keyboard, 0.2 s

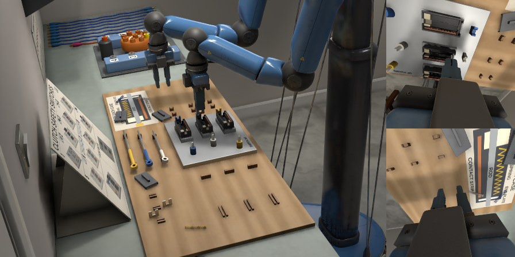R -175 796 1707, 0 100 0, -97 0 -23, 27. L -44 787 1497, -1 100 0, -26 0 97, 1. Base. Camera 890, -4 50 86, 100 8 0

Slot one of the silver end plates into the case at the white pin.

L> d1 f6 w5 x1
